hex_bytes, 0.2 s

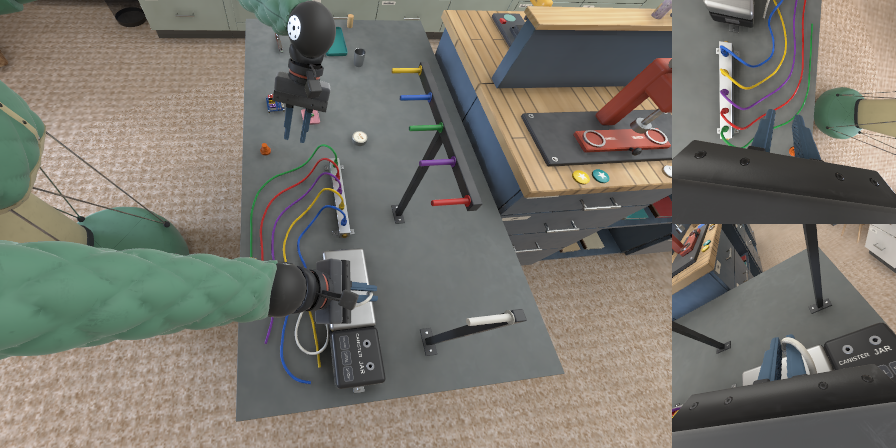R 115 594 148, 81 57 12, 2 17 -98, 8. L -53 524 491, -16 91 -37, -99 -15 5, 25. Camera 742, 7 89 45, 100 -8 0

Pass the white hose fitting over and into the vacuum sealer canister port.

8238E787972F7FC6FAFFF7FD8007FF8008007FFC57
